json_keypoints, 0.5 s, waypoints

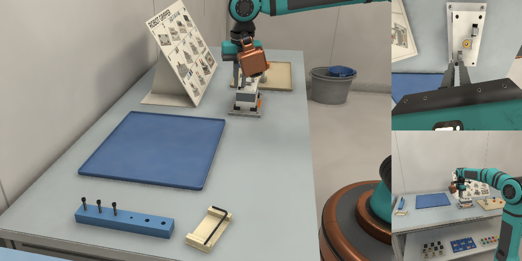R 590 224 97, 0 0 -100, -89 -46 0, 12. Camera 254 1189 495, 39 -78 -48, -90 -44 -2
{"arm": {"points": [589.6, 224.2, 217.1, 604.2, 231.5, 97.2, 575.7, 216.9, 97.1]}}

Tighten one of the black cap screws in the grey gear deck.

{"arm": {"points": [589.8, 224.6, 209.8, 599.0, 229.0, 89.8, 581.2, 219.9, 89.8]}}
